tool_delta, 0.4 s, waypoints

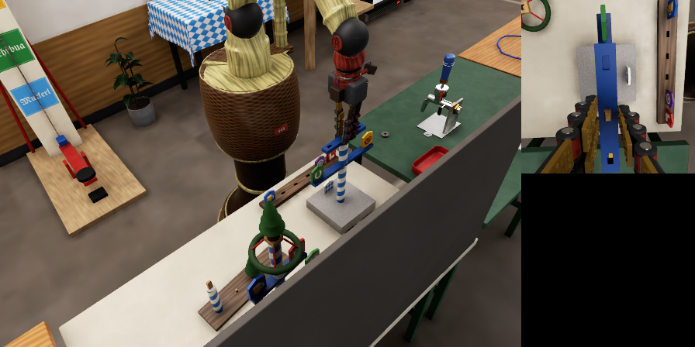R 162 689 850, 0 100 1, -62 -1 79, 21. Base. Camera 1012, -7 69 72, 99 10 0

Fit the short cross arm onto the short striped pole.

R500500508500500500479
